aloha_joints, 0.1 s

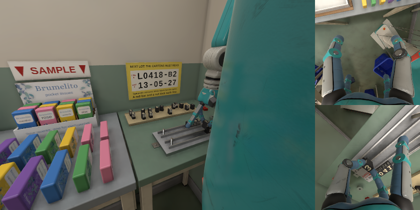R joints -22 134 -40 137 79 -16 75, 159 -499 67, 0 0 -100, 81 -58 0, 18, tips 0 -16 123, 84 0 118, 0 15 123, -84 0 118. L joints 89 55 -49 111 -71 110 -10, 378 179 345, 0 0 -100, 0 -100 0, 126, tips 0 73 123, 73 0 123, 0 -73 123, -73 0 123. Torso joints 503. Base. Head -60 22. Camera 123 -80 285, 47 -80 -37, -86 -51 0
[1.552, 0.955, -0.862, 1.940, -1.242, 1.923, -0.171, 1.00, 0.000, 0.073, 0.123, 0.073, 0.000, 0.123, 0.000, -0.073, 0.123, -0.073, 0.000, 0.123, -0.378, 2.342, -0.699, 2.386, 1.381, -0.273, 1.306, 0.14, 0.000, -0.016, 0.123, 0.084, 0.000, 0.118, 0.000, 0.015, 0.123, -0.084, 0.000, 0.118, 0.503, 0.000, 0.000, 0.000, -1.041, 0.381]

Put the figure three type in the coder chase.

[1.552, 0.955, -0.861, 1.940, -1.242, 1.923, -0.171, 1.00, 0.000, 0.073, 0.123, 0.073, 0.000, 0.123, 0.000, -0.073, 0.123, -0.073, 0.000, 0.123, -0.383, 2.262, -0.682, 2.367, 1.284, -0.332, 1.377, 0.02, 0.000, -0.010, 0.120, 0.085, 0.000, 0.117, 0.000, 0.007, 0.120, -0.086, 0.000, 0.117, 0.503, 0.000, 0.000, 0.000, -1.040, 0.382]
